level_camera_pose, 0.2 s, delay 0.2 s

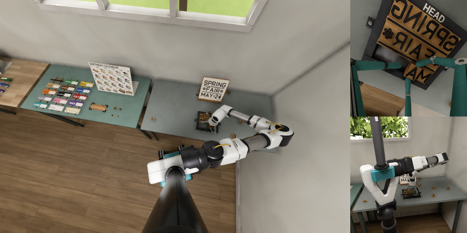R 326 1109 324, 2 100 -1, 98 -2 -18, 43, tips 0 -26 171, 25 13 173, -26 13 173. Base. Camera 1124, -1 93 36, 100 1 0
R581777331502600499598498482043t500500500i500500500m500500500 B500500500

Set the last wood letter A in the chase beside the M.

R582778331502600499598498482027i495499499m504500499
